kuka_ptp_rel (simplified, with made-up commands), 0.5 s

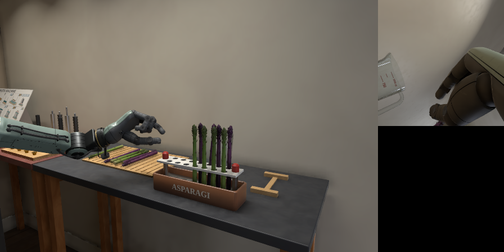R joints 50 -15 85 49 52 -81, 237 -441 160, -30 -92 -26, 45 -38 81, 3, tips 19 40 149, 21 72 150, 8 52 90, -14 48 80. Torso joints 771. Base. Camera -639 -500 354, 98 -5 -18, -5 -100 0

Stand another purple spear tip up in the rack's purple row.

PTP_REL {A1 -16.98, A2 8.90, A3 -3.50, A4 27.88, A5 20.01, A6 -9.32}
GRIP(3.2)
